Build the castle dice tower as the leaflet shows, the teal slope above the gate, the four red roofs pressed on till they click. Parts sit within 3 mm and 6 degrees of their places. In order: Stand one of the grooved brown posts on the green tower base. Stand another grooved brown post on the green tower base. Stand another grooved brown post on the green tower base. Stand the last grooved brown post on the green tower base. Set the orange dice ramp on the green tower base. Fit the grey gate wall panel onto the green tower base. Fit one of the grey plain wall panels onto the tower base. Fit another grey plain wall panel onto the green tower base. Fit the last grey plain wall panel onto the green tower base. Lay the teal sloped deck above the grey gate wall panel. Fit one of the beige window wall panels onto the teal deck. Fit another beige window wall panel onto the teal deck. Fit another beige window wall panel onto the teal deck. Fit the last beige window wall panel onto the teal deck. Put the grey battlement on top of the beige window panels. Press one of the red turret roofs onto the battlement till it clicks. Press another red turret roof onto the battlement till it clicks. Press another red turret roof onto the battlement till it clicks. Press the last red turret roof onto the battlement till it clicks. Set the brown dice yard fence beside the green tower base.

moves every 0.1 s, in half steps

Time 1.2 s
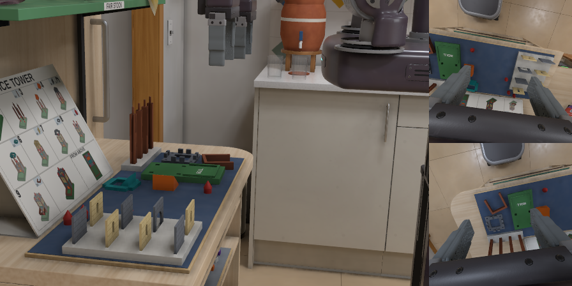C514 R512540629500600500482500402094e558429637 L500536553501600500481500402094e548425551

B519491504
hold
hold
hold
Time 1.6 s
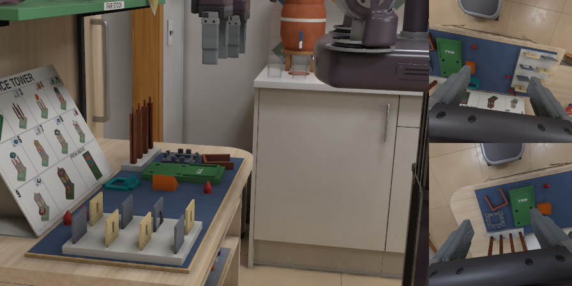C514 R510540630500600500482500402094e554429640 L499535554501600500482500402094e544425554

hold
hold
hold
hold
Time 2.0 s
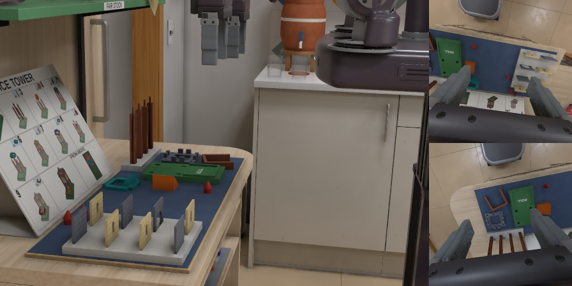C514 R509540630500600500482500402094e554429639 L498536554501600500482500402094e543425554

hold
hold
hold
R487508510499500503500
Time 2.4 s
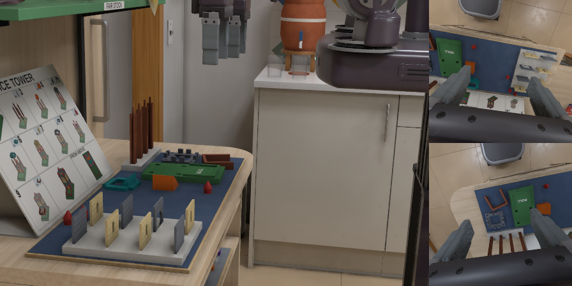C514 R510540630500600500482500402094e554429639 L499535554501600500482500402094e543425554

R466518522501500506500
R443532538503500512500
R427542550504500514460
R418548557503500517460
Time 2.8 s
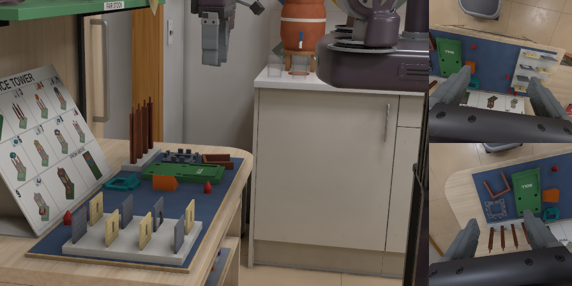C514 R499546636493600501482500402073e545434641 L498535554501600500482500402094e543425554

R412548560505500520467
R409550562505500520500
R410550560503500521500
R410550560503500521500
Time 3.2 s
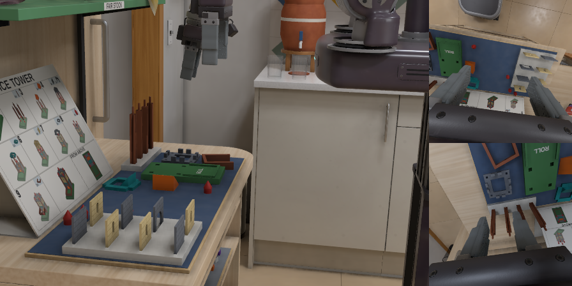C514 R480557649481598503482500402040e532444647 L498535554501600500482500402094e544425554

R410548560505500520500
R413548558505500520500
R422546553504500519500
R445540537504500514500
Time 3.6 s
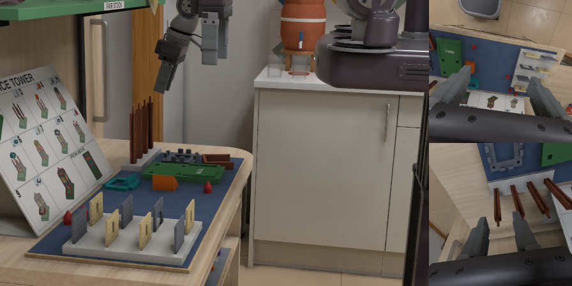C514 R462567660469595506482500402040e522457653 L498535554501600500482500402094e544425554

R466532522
R486516508
R495504503
hold
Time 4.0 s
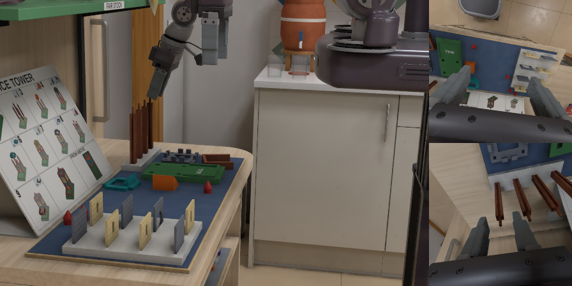C514 R457572663466594507482501402040e519462654 L498535554501600500482500402094e544425554

R503498501
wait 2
R503496501
R504496500
hold
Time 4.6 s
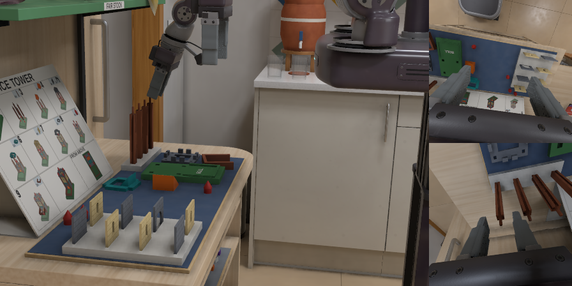C514 R457572663466594507482501402040e519462654 L498535554501600500482500402094e544425554

hold
hold
R498508504
R491520505
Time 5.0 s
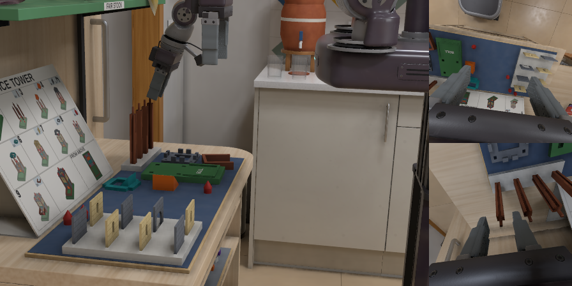C514 R457573663466594507482501402040e519462654 L498535554501600500482500402094e544425554

R489532504
R486538504
R490532503
R494522501
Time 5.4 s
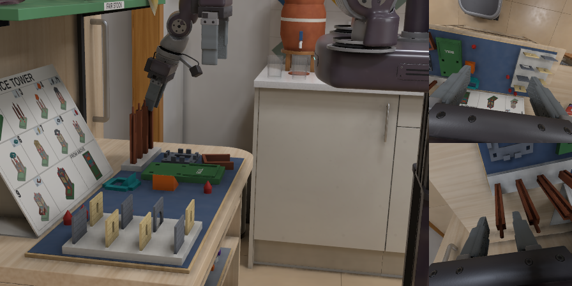C514 R454579664466594507482501402040e515469655 L498535554501600500482500402094e544425554

R498510501
hold
hold
R502498499500498500460
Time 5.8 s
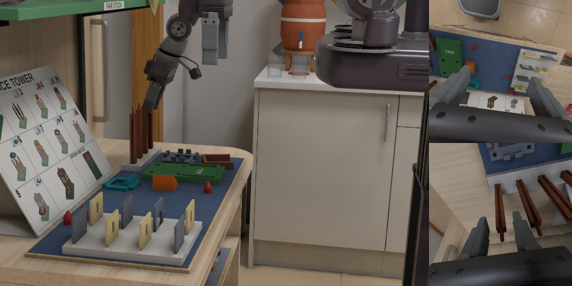C514 R454581664466594507482501402040e514471655 L498535554501600500482500402094e544425554

hold
hold
R503498501
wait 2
R503482501
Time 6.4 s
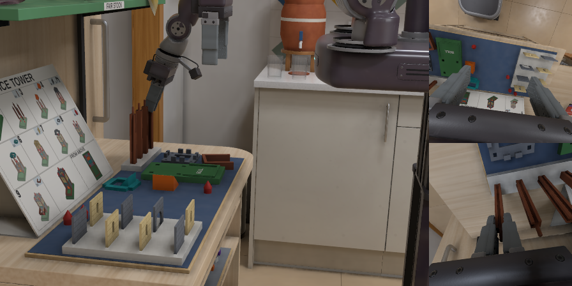C514 R454581664466594506483501401013e514471655 L498535554501600500482500402094e544425554

R502466499
R508464493
R515470482
R530480464
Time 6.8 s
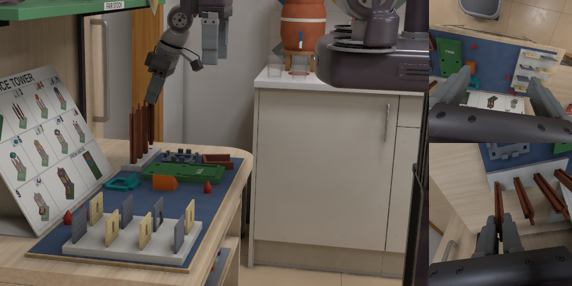C514 R455575663466594506483501401013e517465654 L498535554501600500482500402094e544425554

R542486445500498500500
R546490424500496500500
R542492409
R527494399497498499500
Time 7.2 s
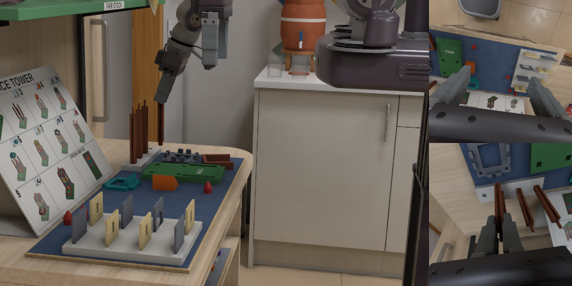C514 R462573651465594506485501401013e523461645 L498535554501600500482500402094e544425554

R511498396497496499500
R499506403
R492512414500498500500
R494518441
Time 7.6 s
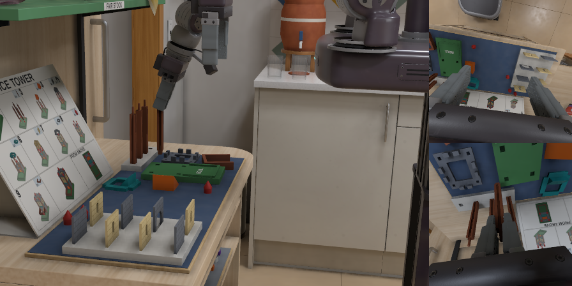C514 R463573630466594505486501401013e524464634 L498535554501600500482500402094e543425554

R497520467
R502514487
hold
hold
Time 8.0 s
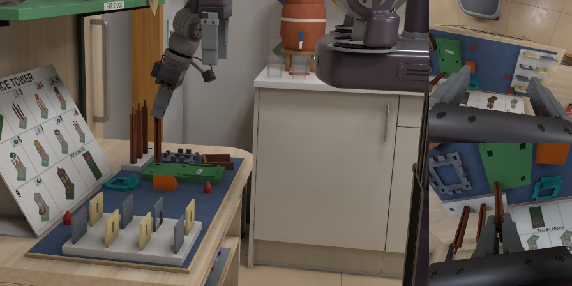C514 R462577624466594505486500401013e524467631 L498535554501600500482500402094e544425554

hold
hold
R501502502
R502504503501500502500
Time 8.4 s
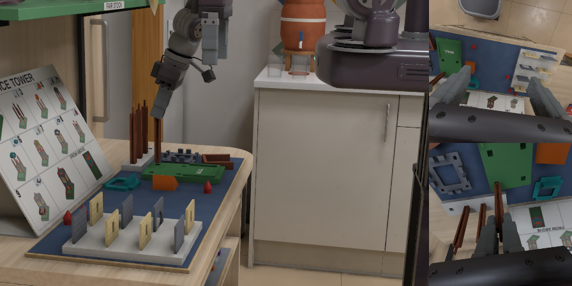C514 R462577624466594505486500401013e523468631 L498535554501600500482500402094e544425554

R502506503
R502506503
R504510502
R501508502
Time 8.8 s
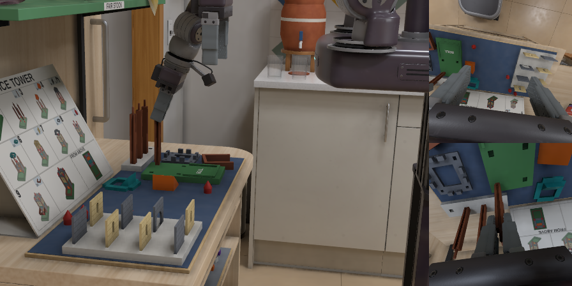C514 R462579624465594506486501401013e523469631 L498535554501600500482500402094e544425554

R501508502
R501508502
hold
R503500501
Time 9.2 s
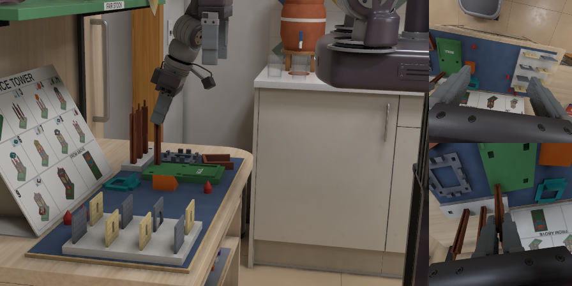C514 R462581624465594505486501401013e523471631 L498535554501600500482500402094e544425554

hold
hold
R503498501500500500519
hold
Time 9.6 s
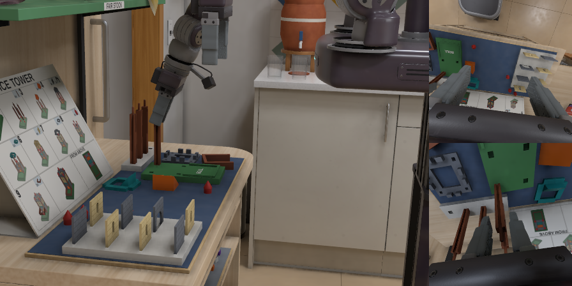C514 R462581624465594506486501401032e523471631 L498535554501600500482500402094e544425554

hold
hold
hold
hold
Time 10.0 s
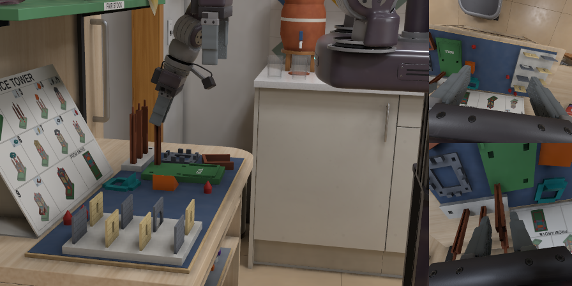C514 R462581624465594506486501401032e523471631 L498535554501600500482500402094e544425554

hold
hold
hold
R507482500
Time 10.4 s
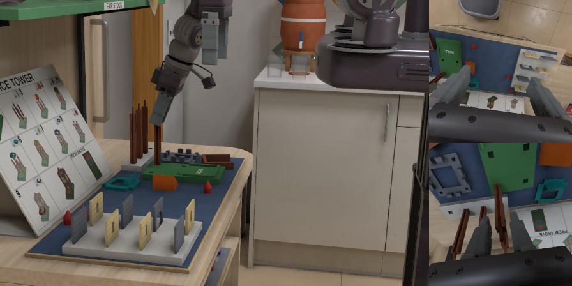C514 R462581624465594506486501401032e523471631 L498535554501600500482500402094e544425554

R514462501
R514448504
R508442509500502500500
R488450530500504500500
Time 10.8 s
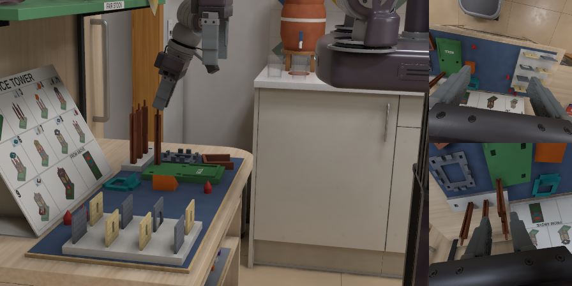C514 R464571625465593506486501401032e526463632 L498535554501600500482500402094e544425554

R469464550500504500508
R457486562499504498500
R455502558499504498500
R464516542
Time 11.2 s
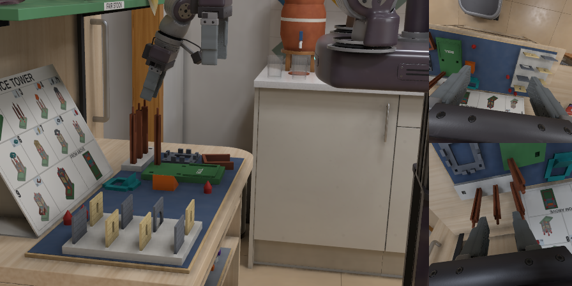C514 R455568637466594506483500401040e522462638 L498536554501600500482500402094e543425554

R478522522501502502500
R491516508
hold
hold
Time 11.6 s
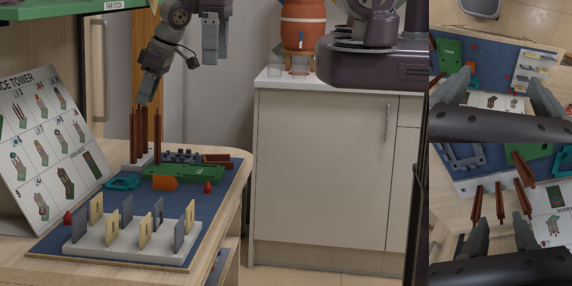C514 R453571639466594507482500402040e519465640 L498535554501600500482500402094e544425554

hold
hold
hold
hold
hold
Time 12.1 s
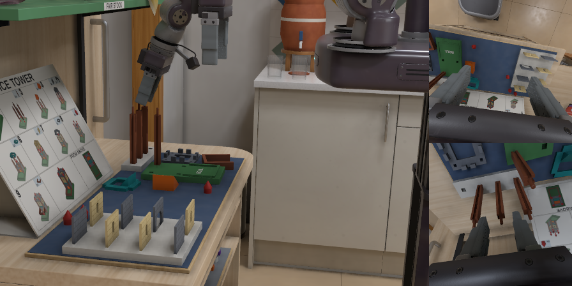C514 R453571639466594507482501402040e519465640 L498535554501600500482500402094e544425554

R498510501
R494522501
R490534503
R487538505
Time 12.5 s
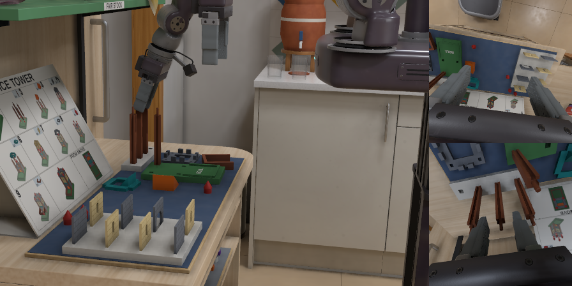C514 R451576639466594507482501402040e517469640 L498535554501600500482500402094e544425554

R490534503
R494524501
R498510501
hold
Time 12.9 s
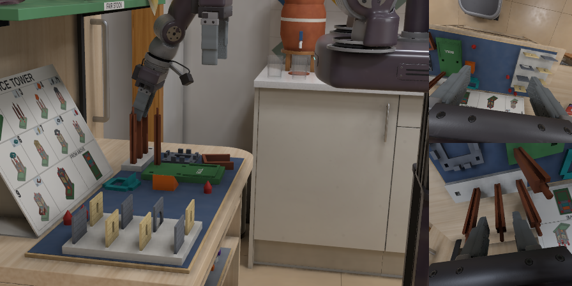C514 R449581639466594507482501402040e515475640 L498535554501600500482500402094e544425554

hold
R502498499500498500460
hold
hold
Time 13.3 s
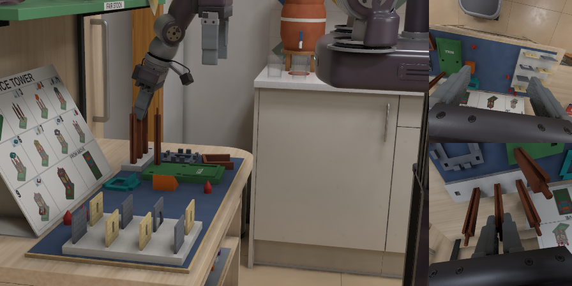C514 R449581639466594507483501401013e515475640 L498535554501600500482500402094e544425554

hold
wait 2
R503480501
R504464500
R517460497
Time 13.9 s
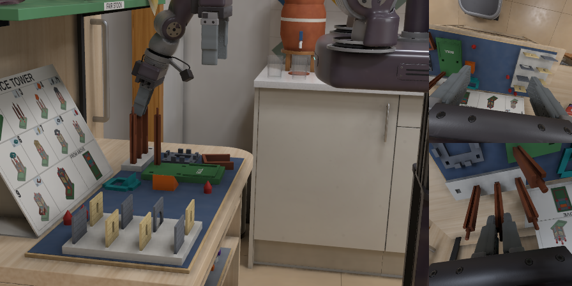C514 R449577639465594506483501401013e516472640 L498536554501600500482500402094e544425554

R534466492
R564470483
R585472471
R582478454499498498500
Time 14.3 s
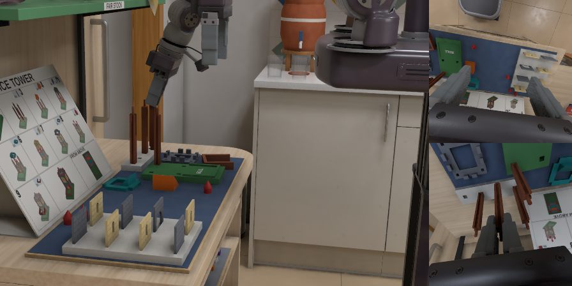C514 R460571636465593506483500401013e524463638 L498536554501600500482500402094e544425554

R563488438
R531500415499496498500
R502508400
R475516406500498500500
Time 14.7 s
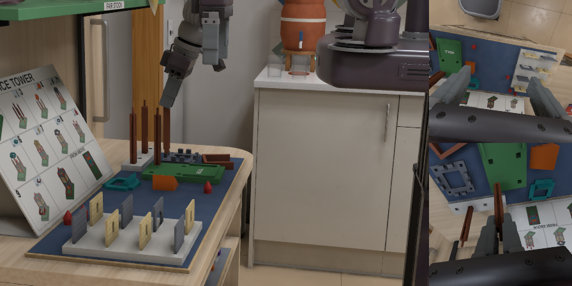C514 R467570619466594506485501401013e529462629 L499535554501600500482500402094e543425554

R464520426
R467524455498498501500
R475524477
R489516493
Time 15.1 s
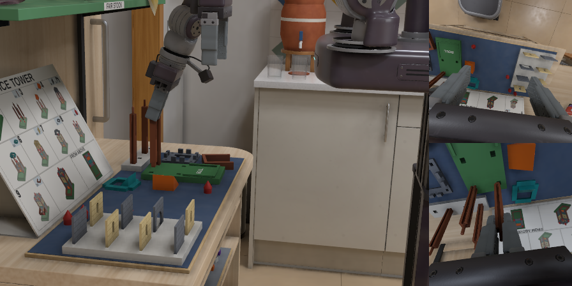C514 R460575608466594505486501401013e524470622 L498536554501600500482500402094e544425554

hold
hold
hold
hold
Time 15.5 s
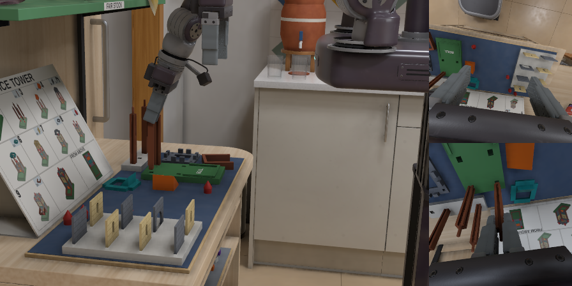C514 R460576608465594505486500401013e524471622 L498535554501600500482500402094e544425554

R501502502
R501506502
R504508502501500502500
R504508502
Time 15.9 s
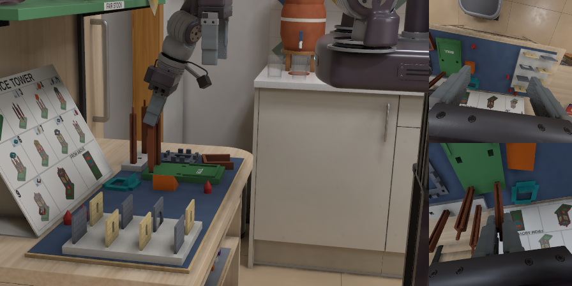C514 R460578608465593505486501401013e524472622 L498536554501600500482500402094e544425554

R503508501
R503510501
R501510502
R501508502
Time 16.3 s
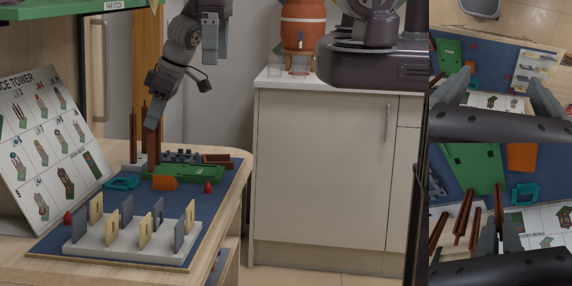C514 R460580608465593505486501401013e523474622 L498535554501600500482500402094e544425554

hold
hold
hold
R503498501500500500519
hold
